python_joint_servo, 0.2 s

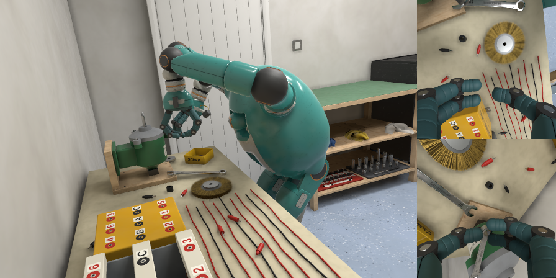R joints 152 21 -92 98 95 -82 79, 429 130 979, 50 -6 -86, 77 49 41, 4, tips 0 -13 128, 12 8 131, -12 8 131. L joints 115 86 -60 109 -70 105 -149, 455 279 1019, 0 0 -100, -92 38 0, 14, tips 0 16 130, 12 -15 131, -12 -15 131. Torso joints 378. Base. Camera 638 1173 1282, -27 -92 -29, -94 32 -12
right.servo_j([2.660, 0.368, -1.609, 1.717, 1.650, -1.427, 1.383])
right.gripper.move(0.004)
right.move_thumb(0.000, -0.013, 0.128)
right.move_index(0.012, 0.008, 0.131)
right.move_middle(-0.012, 0.008, 0.131)
left.servo_j([2.013, 1.509, -1.056, 1.904, -1.219, 1.834, -2.598])
left.gripper.move(0.014)
left.move_thumb(0.000, 0.016, 0.130)
left.move_index(0.012, -0.015, 0.131)
left.move_middle(-0.012, -0.015, 0.131)
torso.move(0.378)
base.move(0.000, 0.000, 0.000)

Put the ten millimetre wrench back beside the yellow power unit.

right.servo_j([2.654, 0.362, -1.614, 1.691, 1.651, -1.431, 1.374])
right.gripper.move(0.000)
right.move_thumb(0.000, -0.003, 0.122)
right.move_index(0.012, 0.005, 0.129)
right.move_middle(-0.012, 0.001, 0.126)
left.servo_j([2.011, 1.509, -1.057, 1.901, -1.221, 1.833, -2.603])
left.move_thumb(0.000, 0.015, 0.129)
